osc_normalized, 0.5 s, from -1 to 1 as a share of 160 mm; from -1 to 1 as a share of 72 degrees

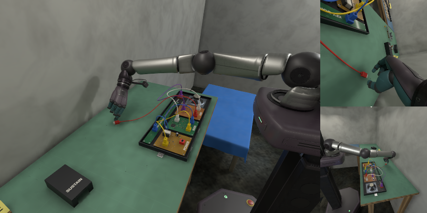R 728 -16 45, 38 17 -91, -40 92 0, 15, tips 15 26 124, 15 68 125, 6 43 74, -10 40 66, -22 39 59. Base. Camera 362 635 557, 19 -82 -53, -97 -25 4

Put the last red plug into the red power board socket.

[-0.042, -0.017, -0.061, 0.071, -0.119, 0.110, 0.68, 0.000, 0.000, 0.000, 0.000, 0.000, 0.000, 0.000, 0.000, 0.000, 0.000, 0.000, 0.000, 0.000, 0.000, 0.000, 0.000, 0.000, 0.000]
